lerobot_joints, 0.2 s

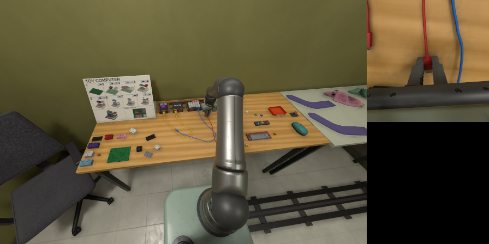R joints 12 56 2 76 -2 47 -20, 659 -117 13, 1 1 -100, -19 98 0, 14. Torso joints 502. Base. Head -6 50. Camera 9 142 729, 64 -7 -77, -11 -99 0
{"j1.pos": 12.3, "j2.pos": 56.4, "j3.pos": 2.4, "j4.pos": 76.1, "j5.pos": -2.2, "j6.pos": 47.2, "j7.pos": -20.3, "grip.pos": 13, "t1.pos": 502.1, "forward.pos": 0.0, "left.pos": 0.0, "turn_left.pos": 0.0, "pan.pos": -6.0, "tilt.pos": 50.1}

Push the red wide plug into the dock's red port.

{"j1.pos": 12.1, "j2.pos": 54.5, "j3.pos": 2.4, "j4.pos": 77.0, "j5.pos": -2.1, "j6.pos": 48.3, "j7.pos": -20.1, "grip.pos": 0, "t1.pos": 502.1, "forward.pos": 0.0, "left.pos": 0.1, "turn_left.pos": 0.0, "pan.pos": -6.1, "tilt.pos": 50.1}
